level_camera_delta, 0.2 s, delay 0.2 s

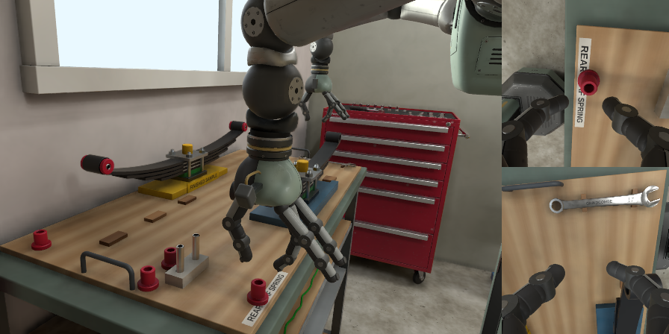R 236 153 1288, 1 100 0, 91 -1 -42, 41, tips 0 -30 145, 23 102 129, 0 29 147, -23 102 129. L 29 256 472, 0 100 0, -91 0 41, 33, tips 0 27 145, 23 -102 129, 0 -24 146, -23 -103 129. Base. Camera 343, 1 26 97, 100 -5 0

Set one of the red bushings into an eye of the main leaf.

R500500499500500500501t500499500i500500500m500500500r500500501 L496530503500501500501t500500500i500500500m500500501r500500499 B500500500
